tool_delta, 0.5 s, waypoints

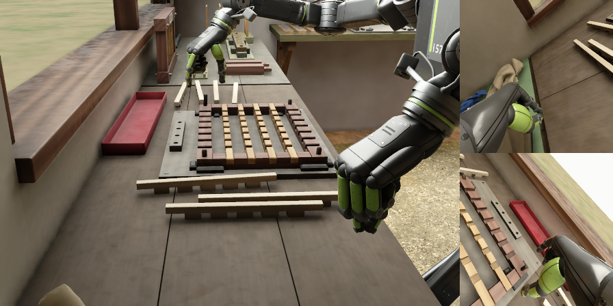R -66 286 1274, 1 100 0, -89 0 -45, 55, tips 15 -1 125, 15 93 126, 6 43 74, -10 40 66, -21 39 59. L 158 293 523, 1 100 1, 98 -1 21, 0, tips 14 -38 123, 19 -49 125, 6 -44 68, -10 -41 60, -21 -40 55. Base. Camera 378, 0 36 93, 100 1 0

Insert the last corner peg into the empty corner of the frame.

R499501500500500500471t500520500i500478500m500500500r500500500l500500500 L500500500501499499501t501497499i499499500m500500500r500500500l501500501 B500500501
